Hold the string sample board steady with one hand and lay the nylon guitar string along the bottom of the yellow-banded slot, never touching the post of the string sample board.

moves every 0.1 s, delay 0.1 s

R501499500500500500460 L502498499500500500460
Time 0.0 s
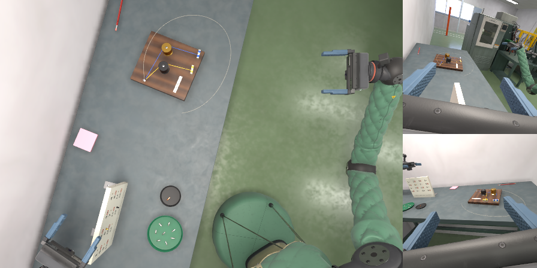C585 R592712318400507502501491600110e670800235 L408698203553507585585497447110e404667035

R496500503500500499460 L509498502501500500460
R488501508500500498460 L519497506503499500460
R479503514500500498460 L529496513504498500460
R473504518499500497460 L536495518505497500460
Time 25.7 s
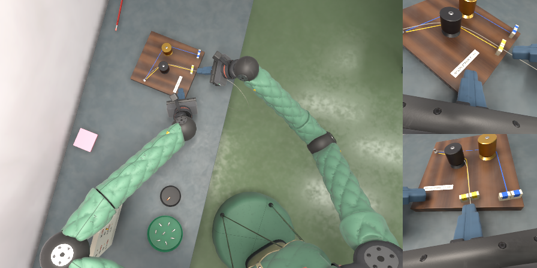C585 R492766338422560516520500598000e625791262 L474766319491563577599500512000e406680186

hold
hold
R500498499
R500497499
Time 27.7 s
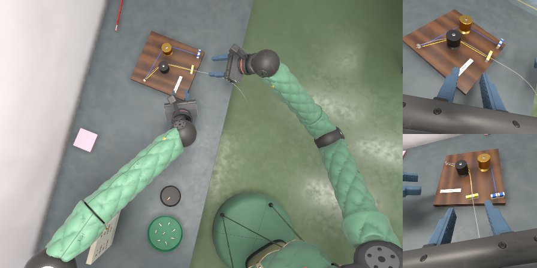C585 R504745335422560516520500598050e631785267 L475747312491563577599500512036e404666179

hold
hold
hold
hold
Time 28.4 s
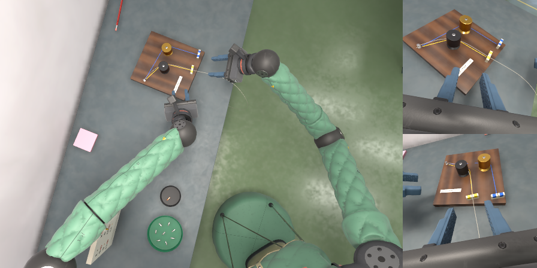C585 R504745335422560516520500598050e631785267 L475747312491563577599500512036e404666179

hold
hold
hold
hold
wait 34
done
